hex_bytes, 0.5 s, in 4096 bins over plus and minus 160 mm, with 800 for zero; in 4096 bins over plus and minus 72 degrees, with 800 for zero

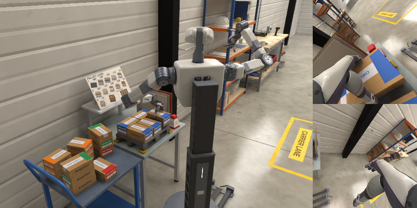R 608 457 2088, 0 100 0, -17 0 99, 96, tips 15 -12 123, 21 106 124, 4 106 125, -13 107 122, -28 104 102. L 13 1017 2033, -8 100 3, -59 -2 -81, 96, tips 17 17 121, 21 -111 120, 4 -110 125, -12 -110 121, -28 -105 102. Base. Camera 1202, 0 41 91, 100 1 0

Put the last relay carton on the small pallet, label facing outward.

8008008008008008000008008008008008008008008008008008008008008008007FC7FE9A180180A80400083D8D07F28197537DA7FE75B7F77EC7737DF800800800800800800
